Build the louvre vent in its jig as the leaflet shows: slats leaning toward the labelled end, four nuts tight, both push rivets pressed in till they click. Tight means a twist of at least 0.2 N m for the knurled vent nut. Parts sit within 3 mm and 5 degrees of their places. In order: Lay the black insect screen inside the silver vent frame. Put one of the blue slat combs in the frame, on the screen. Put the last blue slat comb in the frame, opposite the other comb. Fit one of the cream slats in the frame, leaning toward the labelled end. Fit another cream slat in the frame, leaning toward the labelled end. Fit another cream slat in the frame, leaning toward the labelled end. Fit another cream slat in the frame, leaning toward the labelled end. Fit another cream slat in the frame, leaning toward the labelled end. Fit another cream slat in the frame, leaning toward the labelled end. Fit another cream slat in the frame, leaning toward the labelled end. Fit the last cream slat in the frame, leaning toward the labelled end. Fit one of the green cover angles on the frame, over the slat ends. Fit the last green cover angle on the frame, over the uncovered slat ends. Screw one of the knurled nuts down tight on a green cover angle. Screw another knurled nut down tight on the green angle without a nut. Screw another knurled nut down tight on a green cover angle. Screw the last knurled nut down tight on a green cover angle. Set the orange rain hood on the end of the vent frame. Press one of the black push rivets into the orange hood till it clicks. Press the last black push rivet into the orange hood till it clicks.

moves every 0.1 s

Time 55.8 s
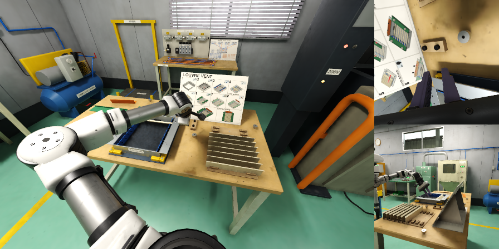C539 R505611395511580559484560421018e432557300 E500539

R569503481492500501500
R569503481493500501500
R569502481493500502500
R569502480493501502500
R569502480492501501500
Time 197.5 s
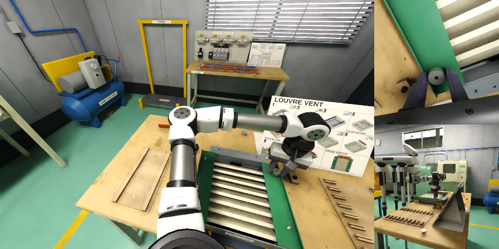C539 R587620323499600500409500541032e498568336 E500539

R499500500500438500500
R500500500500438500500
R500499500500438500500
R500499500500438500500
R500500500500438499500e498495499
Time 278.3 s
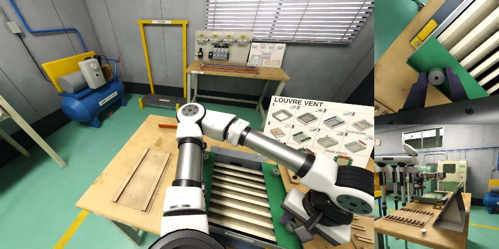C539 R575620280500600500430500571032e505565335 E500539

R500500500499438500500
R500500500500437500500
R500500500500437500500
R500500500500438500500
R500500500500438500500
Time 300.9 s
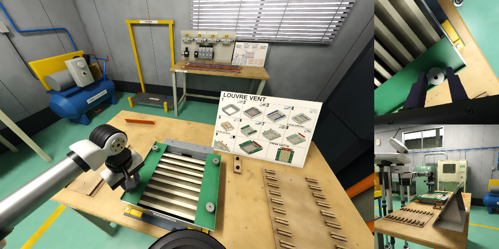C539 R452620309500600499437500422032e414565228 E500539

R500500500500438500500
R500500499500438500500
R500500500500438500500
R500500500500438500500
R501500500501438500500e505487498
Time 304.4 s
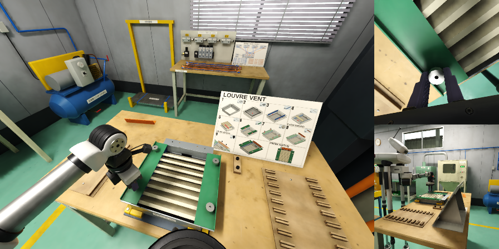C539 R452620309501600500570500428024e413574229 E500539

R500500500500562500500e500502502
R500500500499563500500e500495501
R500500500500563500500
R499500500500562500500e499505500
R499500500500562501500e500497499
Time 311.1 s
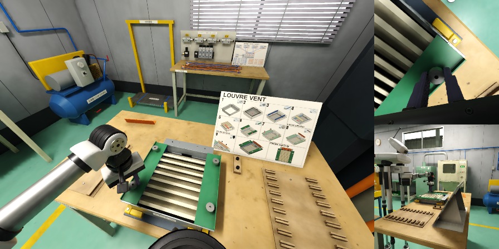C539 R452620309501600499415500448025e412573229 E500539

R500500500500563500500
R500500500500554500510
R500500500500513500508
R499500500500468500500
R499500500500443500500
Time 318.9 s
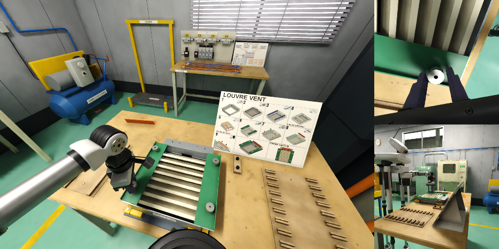C539 R452620309500600499531499405032e415560227 E500539

R500500500500438500500
R500500500501437500500
R500500500501437500500e504490498
R500500500500438500500e501497499
R500500500500438500500e501497500
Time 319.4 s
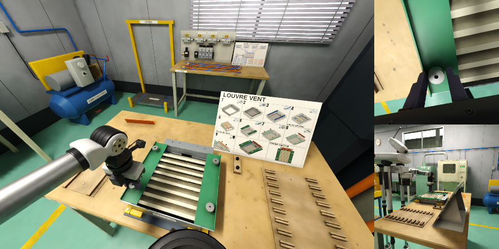C539 R452620309500600499599499486032e418552226 E500539

R500500500500438500500e500499500
R501500500500438500500e500499500
R501500500500438500500e499503501
R500500500500438500500e500501500
R500500501500438500500e498504500
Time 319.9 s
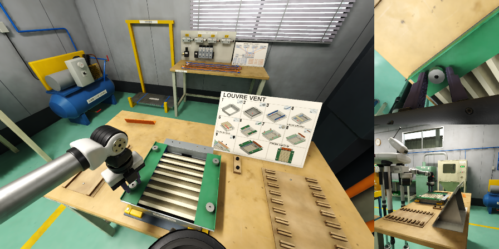C539 R452620309501600499556500583032e418552226 E500539

R500500501500437500500e501496501
R500500501500437500500e499502501
R500500500500438500500e501497500
R500500500500438500500
R499500500500442500467e506485500
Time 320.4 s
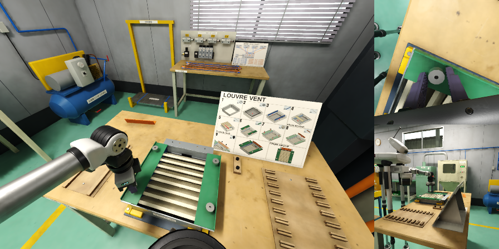C539 R452621309501600500450501587032e419550227 E500539

R500499500500462500500e502496500
R500500500500484500500
R500500500
hold
hold
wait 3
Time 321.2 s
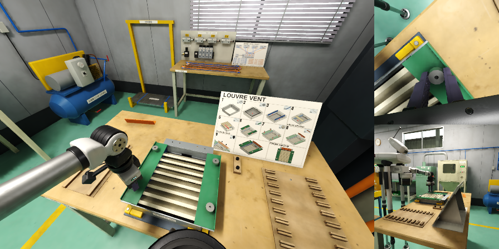C539 R452620309500600500424501565024e419549227 E500539

hold
R500501500
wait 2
R500501500500520500500
R500501500500540500500
R500501500500550500500
R500501500500551500500
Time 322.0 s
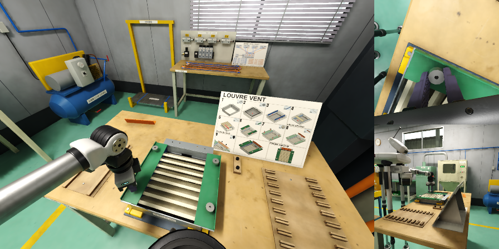C539 R452620309501600500468501595024e417553227 E500539

R500501500500551500500e493522502
R500501500500551500500
R500501500500552500500
R500501499500552500500
R500501499500551500500
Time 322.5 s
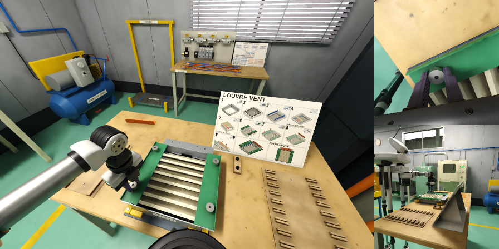C539 R452620309501600499555500583024e414563227 E500539

R500501499500551500500
R500501499500551500500e497519504
R500501499500551500500
R500501499500551500500
R500501499500551500500
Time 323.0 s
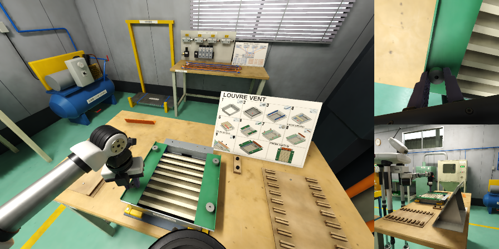C539 R452620309501600499600499508024e413571229 E500539

R500501499500551500500
R500501499500551500500e500504501
R499501499500551500500e501497499
R499501499500551500500
R499501499500551500500
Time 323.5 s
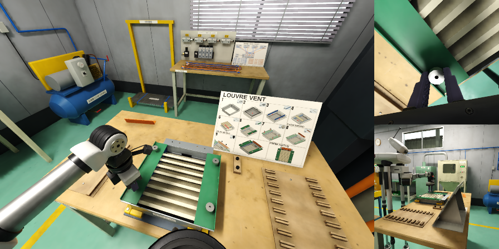C539 R452620309501600499568499427024e412574229 E500539

R499501499500551500500e501495498
R499501499500551500500
R499501499500551500500
R499501500500552500500e499509502
R499501500500550501500e501493500
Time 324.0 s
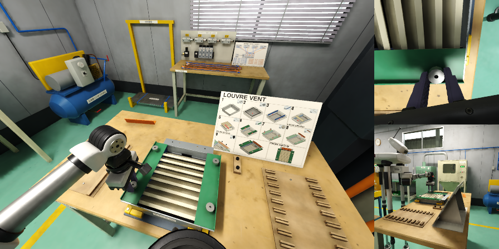C539 R452620309501600500494500400025e412575229 E500539

R501500500500483500500e500499500
hold
hold
hold
hold
R500500500500500500516
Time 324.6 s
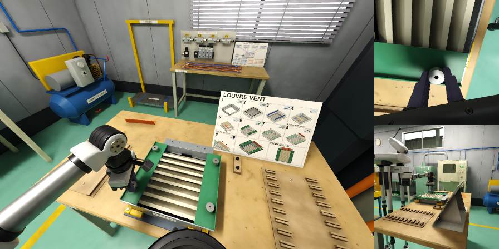C539 R452620309501600500509499400024e412575229 E500539

hold
hold
hold
hold
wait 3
R500485500
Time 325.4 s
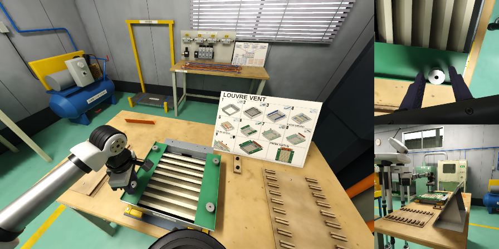C539 R452620309501600500509499400040e412575229 E500539

R499473505501501500480e502477503
R495476526502502500500e499477519
R490488549504503500500e496488536
R487497564505503500500
R487500569506503500500
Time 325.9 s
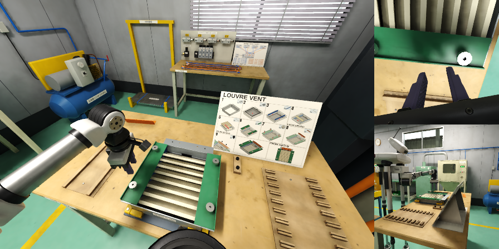C539 R448612326501600504506504400026e412568242 E500539

R487501570507504500500
R486502571507504501500
R486502571507504501500
R487501571507504500500
R486501571507504500500
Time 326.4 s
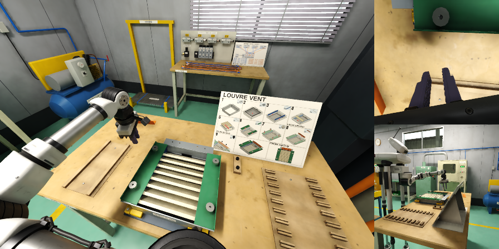C539 R441613362502599514499514401020e414569269 E500539

R486501571507504501500
R486502571507504501500
R487501571507504501500
R486501570507503501500
R487503568507503500500
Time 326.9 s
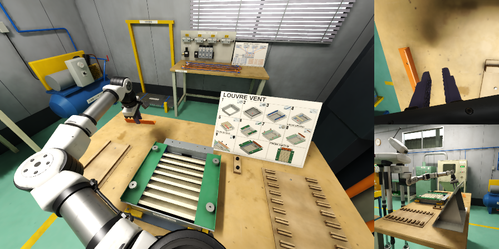C539 R434613398503597524492524403020e426571296 E500539

R489513557506503500500
R491523542505502501500
R494527524503501501500
R497524510
R499516502
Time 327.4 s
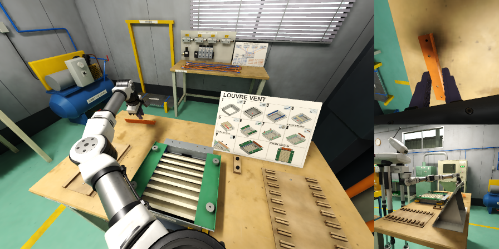C539 R431623417505595529489530405020e437576310 E500539

hold
hold
hold
R499508502
R499515505500500501500
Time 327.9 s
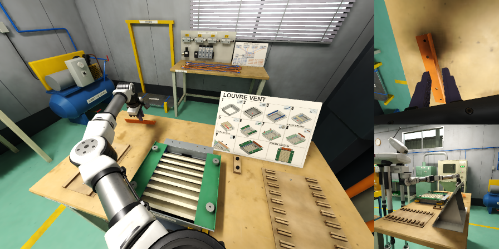C539 R430625417504595530489530405020e437578310 E500539

R500519506
R500516505
R500514504
R500513504
R501509503
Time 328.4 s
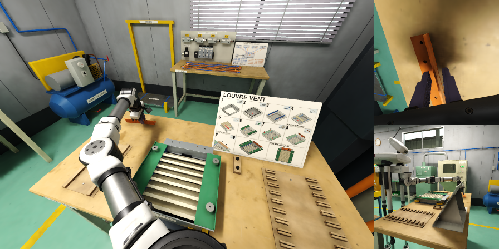C539 R431634420503595530488530405020e439581313 E500539

hold
hold
R499499500500500500480
hold
R500500500
hold
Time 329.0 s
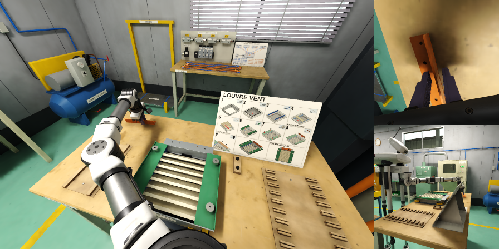C539 R431635420503595530488530405020e440582313 E500539

hold
hold
hold
hold
hold
hold
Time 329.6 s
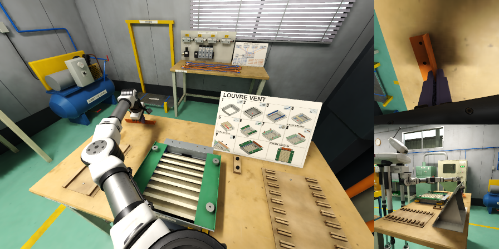C539 R430635420503595530488530405002e440582313 E500539

R500488500
R500475500
R500459500
R503451498
R514449487
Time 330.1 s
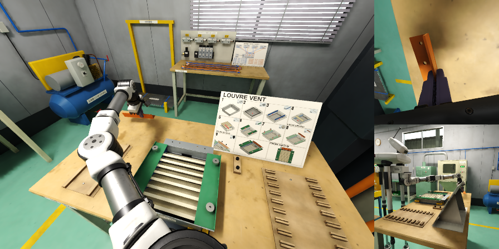C539 R431620420503595530489530405002e440574313 E500539

R527456473500501500500
R538474460500502500500
R546490453500503499500e469501463
R550501449500503499500e473503465
R551501449499503499500e479500468
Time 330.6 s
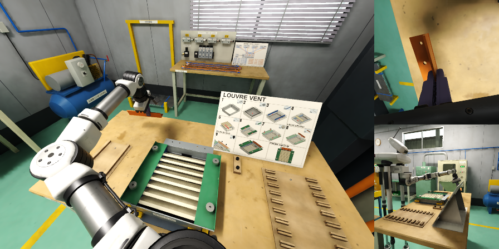C539 R450608400504595531485531406002e427569296 E500539

R550501448499504499500e484497473
R550501448499504499500e487499477
R550501449500503499500
R551500449500503499500
R551501449499503500500
